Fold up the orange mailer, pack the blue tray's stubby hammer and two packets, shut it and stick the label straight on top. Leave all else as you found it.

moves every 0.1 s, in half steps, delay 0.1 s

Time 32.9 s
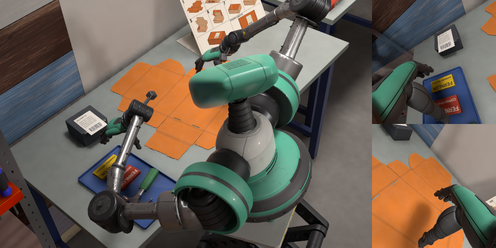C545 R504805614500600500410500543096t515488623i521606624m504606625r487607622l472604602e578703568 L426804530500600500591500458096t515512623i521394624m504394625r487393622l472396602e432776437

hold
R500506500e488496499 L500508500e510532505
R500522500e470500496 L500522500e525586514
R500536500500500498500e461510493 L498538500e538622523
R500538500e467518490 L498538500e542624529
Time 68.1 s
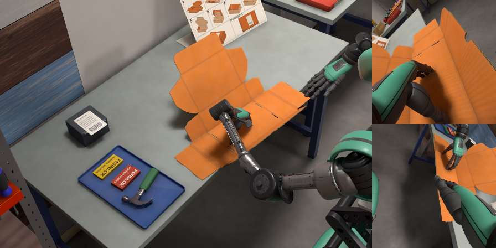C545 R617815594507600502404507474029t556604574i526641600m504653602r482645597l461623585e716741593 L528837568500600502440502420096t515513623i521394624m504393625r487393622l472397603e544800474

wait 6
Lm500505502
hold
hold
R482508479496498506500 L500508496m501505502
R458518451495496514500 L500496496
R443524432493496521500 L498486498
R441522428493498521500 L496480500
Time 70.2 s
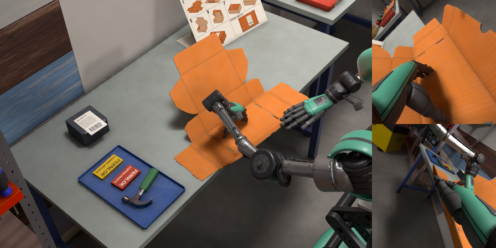C545 R586827558473596490409471469029t556604574i526641600m504653602r482645597l461623585e701785599 L523836575499600499432499426096t515513623i521394624m504393625r487393622l472397603e544791487

R475522462497498510500 L500532496498496502500
R490530473499500508500 L503530490496494502500
R499534480498502506500 L507528487494492502500m500504502
R503536480498504504500 L509526485492492503500m500505503
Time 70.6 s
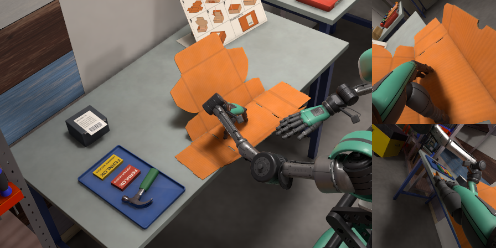C545 R582832550466593489412464469029t556604574i526641600m504653602r482645597l461623585e697796595 L524837575500600503434502425096t514512623i521394624m504390623r487393622l472397603e545793486

R500534478498504504500 L509526485490492503500m500506503
R500534478498502504500 L507526485490490503500t503499500m500507503
R501534480498502504500 L507526485490490503500m500509503e496510478
R501534480498502504500 L507526483490492503500t504500500m500510504
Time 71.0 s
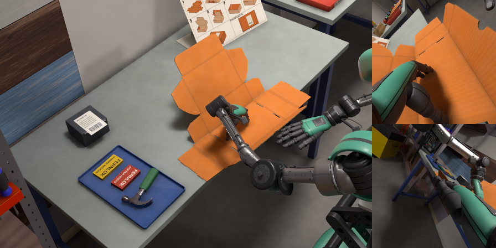C545 R583839545463592488412461471029t556604574i526641600m504653602r482645597l461623585e699802590 L526837573500600503439502421096t513512622i521394624m504389623r487393622l472397603e545796481

R501526486 L505526486490494503500t505499501m500511504
Lm501513504
Lt504498501m501514504
L500526494t504498500m501515504
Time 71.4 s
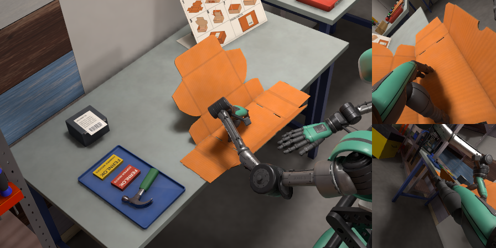C545 R583844542461591488413460472029t556604574i526641600m504653602r482645597l461623585e701805586 L527837572500600503441502419096t515512623i521394624m504388624r487393622l472397603e544798478

Lm501515504
Lt503497501m500516504
Lt503497501m500517504
R496502502 Lt501496501m500517503
Lm500518503
Lm500518503
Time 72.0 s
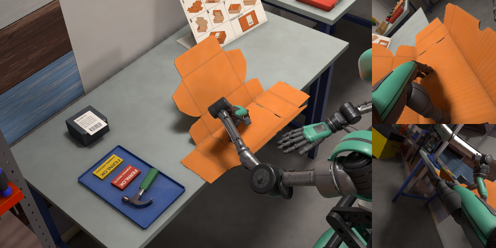C545 R583844542462592488413460472029t556604574i526641600m504653602r482645597l461623585e701805587 L527837572500600503441503419096t517511623i521394624m504390625r487393622l472397603e544798478

Lt500497501m500518503
Lt499498500m500519503
hold
Lt499497500
Lt499498500m500518503
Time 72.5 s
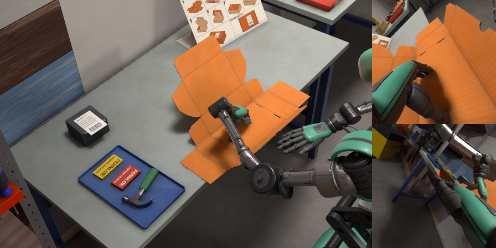C545 R583844542461591488413460472029t556604574i526641600m504653602r482645597l461623585e700805586 L527837572500600503441503419096t517510623i521394624m504393625r487393622l472397603e544798478

R492500507500502500500 Lt498499500
R474498524500506498500
R457492541500508498500
R451484546500506496500 Lt499501501
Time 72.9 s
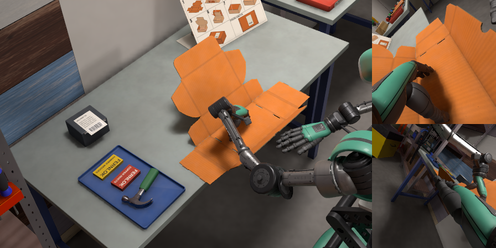C545 R581843544462592489412460474029t556604574i526641600m504653602r482645597l461623585e699806587 L527837572500600503441503419096t516509623i521394624m504395625r487393622l472397603e544798478

R455478545502504496500 Lt500503501m501514503
R457482543504502494500l498500499 Lm501513503
R457490545503500492500 Lt500502499m501511502
R457500545501500490500l497501498 Lt500502499m501510502
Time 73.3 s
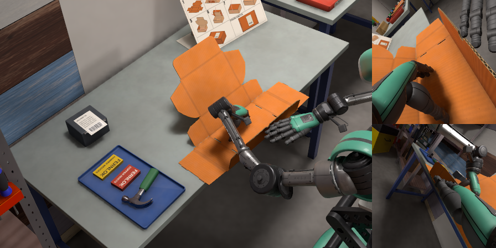C545 R572840553464593491410463476029t556604574i526641600m504653602r482645597l462622586e691806590 L527837572500600503442503419096t515511623i521394624m504398626r487393622l472397603e544798478

R455510545501502488500l496501499 Lt500501500m501509502
R459522541501502490500 Lm501508502
R465528537501500492500 Lm501507502
R478522524r500500501l496501499 Lm502506503
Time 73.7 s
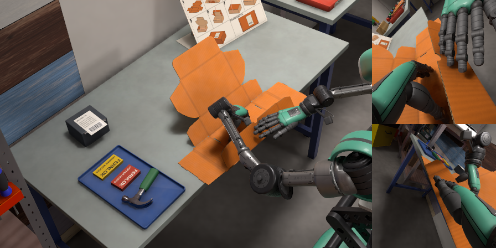C545 R564841562471595493408470475029t556604574i526641600m504653602r482645597l462623585e681806593 L527837572500600503442503419096t515512623i521394624m503398625r487393622l472397603e544798478

Lm502505503
Rl496500499 Lm503504503
Rr499500500l496500499 Lm504504502
Rr498500500 Lm504504502
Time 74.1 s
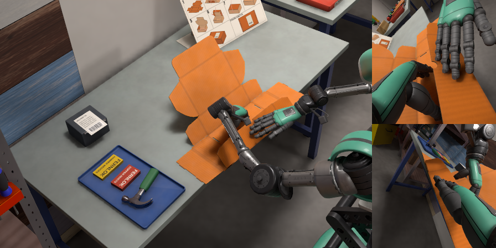C545 R562843564472596493408471474029t556604574i526641600m504653602r483646597l461624585e679807594 L526837572500600504442503418096t515512623i521394624m502397626r487393622l472397603e544798478

R502502502l496500499 Lm505503502
R515490487498502500500l495500498 Lm505503502
R530478472496502504500r499499501 Lm505502502
R541480459495502508500r500500499l497501497
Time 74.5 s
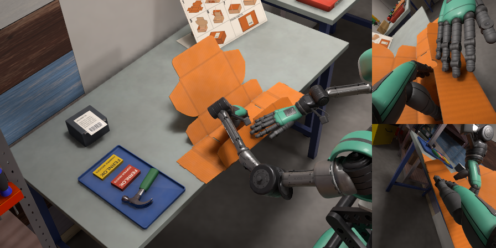C545 R563842563471595493408470475029t556604574i526641600m504653602r482646597l459622586e680807593 L526837572500600504442503418096t515512623i521394624m504395626r487393622l472397603e544798478

R547490454495502510500
R549498454495500508500r501500500l499502497
R551496462496500506500l500502496 Lm502504502
R557476482l500503495
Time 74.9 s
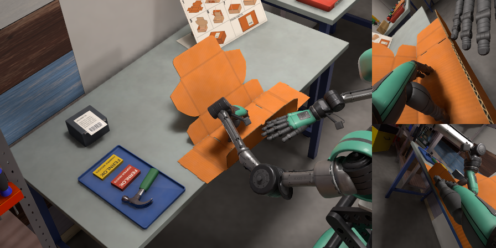C545 R572839554464593491410463476029t556604574i526641600m504653602r482646596l457621587e691806591 L526837572500600503442503418096t515512623i521394624m505394625r487393622l472397603e544798478

R561456506502500494500l502503497
R559452540503502486500 Lm501505502
R555456568505502480500
R552460582504502476500 Lm500505502
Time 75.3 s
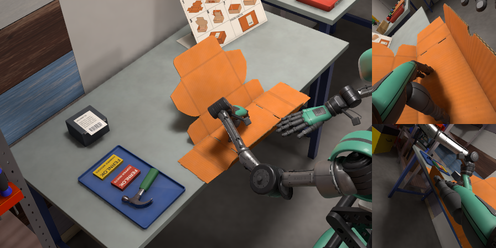C545 R585831554466594492409465477029t556604574i526641600m504653602r482645597l459624585e702794594 L527837572500600503442503418096t515512623i521394624m506393625r487393622l472397603e544798478

R550460585504502476500
R552462582504502476500
R558464580506504475500 L502528494490500503500m499506502
R566470575506504473500
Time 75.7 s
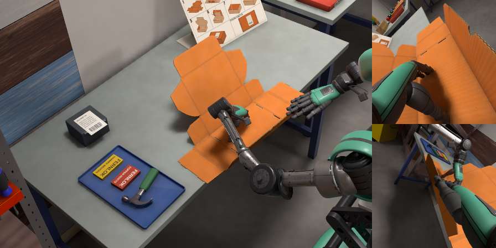C545 R597823571482598496404482477029t556604574i526641600m504653602r482645597l459624584e709765600 L527837572500600503442503419096t515512623i521394624m505393625r487393622l472397603e544798478

R573476569504504474500e525376462 L500528494
R575480567504504474500
R569482561502504476500
R543490537501502484500
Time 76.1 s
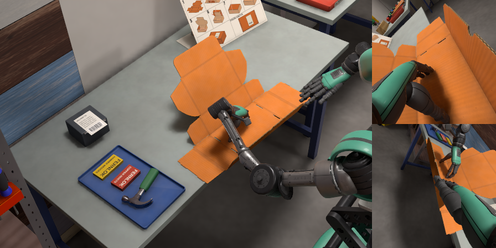C545 R613816586499600501402500480029t556604574i526641600m504653602r482645597l459624584e715739593 L527837572500600503442503419096t515512623i521394624m505393625r487393622l472397603e544797478

hold
R498502502500500496500 Lm499506503
hold
R498502502
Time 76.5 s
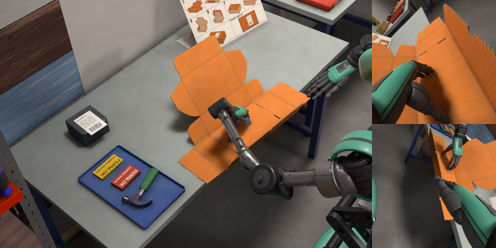C545 R619815591506600502402506481029t556604574i526641600m504653602r482645597l459624584e716734590 L527837572500600503442503419096t515512623i521394624m505393625r487393622l472397603e544797478

L500528494490498503500
L503528490488488503500
L505528488488480503500
L503528490490484503500t502500500
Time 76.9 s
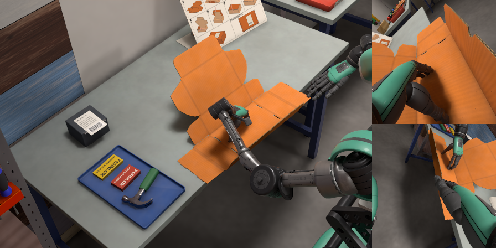C545 R619815591507600502402507481029t556604574i526641600m504653602r482645597l459624584e716734590 L527837572500600503444503417096t514512623i521394624m504393625r487393622l472397603e544798476

hold
Lm499508502
Lt503500500m498509502
hold
R498502504 L499528492488498503500t504499501 B500501499
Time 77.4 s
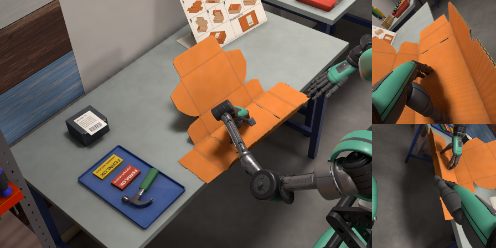C545 R619815591507600502402507481029t556604574i526641600m504653602r482645597l459624584e716734590 L528837571500600504449503414096t514513622i521394624m505392625r487393622l472397603e544800474

R498502506500498500500 L499528490m498509502 B501504496
R498500506 L501528488488496503500 B502506493
R497500508500496500500 L501528488488494503500t503498500 B503509491
R497502510 L501528488488494501500 B504511489
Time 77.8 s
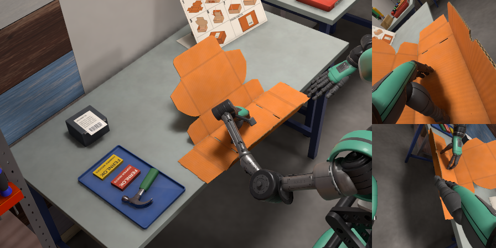C545 R619815591506600502402507482029t556604574i526641600m504653602r482645597l459624584e716734588 L528837571500600503449503414096t515513623i521394624m503393625r487393622l472397603e543800474

R499502512500494498500 L503526486490492501500m499510503 B504513487
R499500512500494498500 L503526486490492503500t502497501 B504514486
R499500512500494500500 L505526486490492503500t503496502 B504514486
R501500512500494500500 L505526486490492503500t502496501m499512503 B505514486
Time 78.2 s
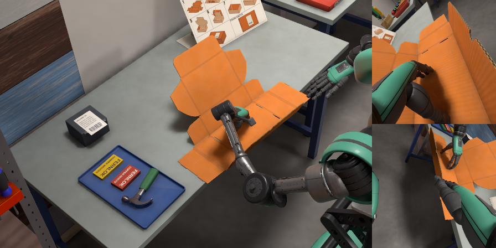C545 R619815591507600502402507481029t556604574i526641600m504653602r482645597l459624584e715736583 L528837571500600503449503414096t516512622i521394624m504392625r487393622l472397603e538801472

R501502512498494500500 L505526486488492503500t501496501 B505514486
R501502512498494500500 L503526488490492503500t501496501m499513503 B504513487
R499502510 L501526488490494501500t501496501 B503511488
R499502508500496498500 L501526488490494501500t500496501m498514503 B503509491
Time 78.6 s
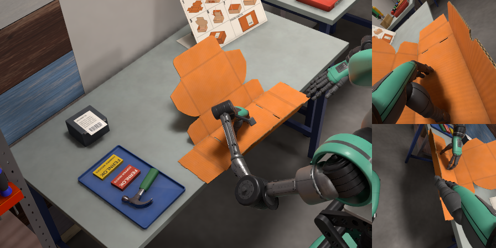C545 R619815591506600501402506481029t556604574i526641600m504653602r482645597l459624584e715737578 L528837571500600503449503414096t517511623i521394624m504391625r487393622l472397603e532803470

R501502508 L501526490t500497500m499514503 B502506493
L499526492 B501504496
R498500504500500500500 L497526492490498503500t500497500m499514503
R498500502 Lt499497500m499515503
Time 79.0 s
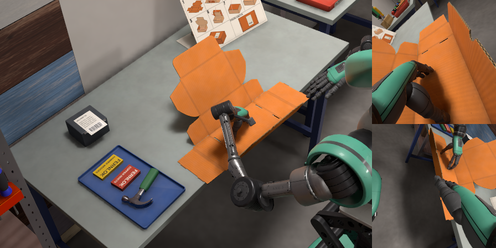C545 R619815591507600501402507481029t556604574i526641600m504653602r482645597l459624584e714738575 L528837571501600503449503414096t517511623i521394624m504392625r487393622l472397603e529803470

L498526494
Lm500516503
Lm500516503
hold
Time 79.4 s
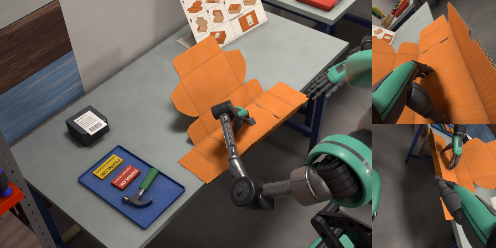C545 R619815591507600501402507481029t556604574i526641600m504653602r482645597l459624584e714738575 L528837571500600503450503414096t516510622i521394624m503392625r487393622l472397603e529803470

Lm500516503
hold
Lm500517503
hold
L498502502500500500500m501517502
Lt499498501
R496512496500502502500 L498508500t499500501
R495550484499512508500 L500516498t499501500m500502500
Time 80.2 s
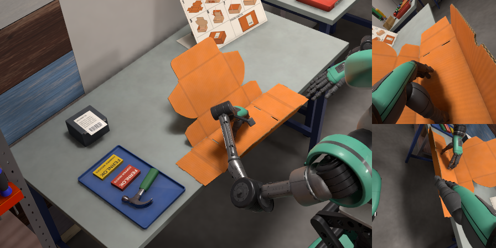C545 R619815591507600501402507481029t556604574i526641600m504653602r482645597l459624584e714738575 L528837572501600505450505414095t516509623i521394624m504405627r487393622l472397603e529804469

R492588475497520514500 L500522496m500499501
R486604477497522520500 L500524496m500496501
R475598488499522520500 Lt500499500m500493500
R462584505499518514500 Lt500498501m500491500
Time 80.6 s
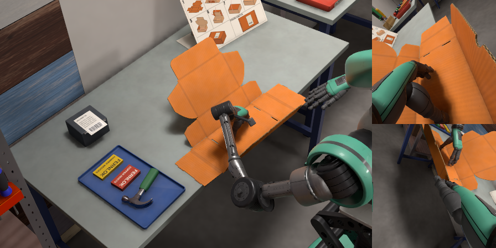C545 R617830587498600500400498493029t556604574i526641600m504653602r482645597l459624584e712741577 L528837572500600505450505414095t515510623i521394624m504406626r487393622l472397603e529803469

R454562525499508508500 Lt501498501m500489500
R454524551500492500500 Lt501498501m500487500
R457490567502478496500 Lt501499500m500485499
R453474566503470492500 Lm500486499
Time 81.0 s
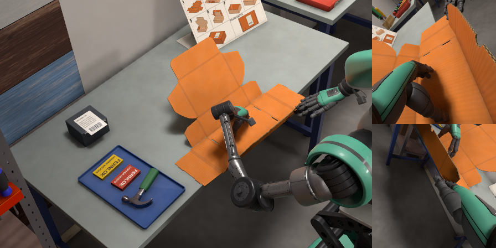C545 R608843591492600499400492498028t556604574i526641600m505653603r482645597l459624584e709758583 L528837572500600504450504414095t515509623i521394624m504402626r487393622l472397603e529803470

R448472558503466488500m499501498 Lt501499500m500490499
R445470546503466484500 Lt502498501
R444470534505466482500m499502497 Lm500497500
R446472524509466481500m498501499 Lm501500500
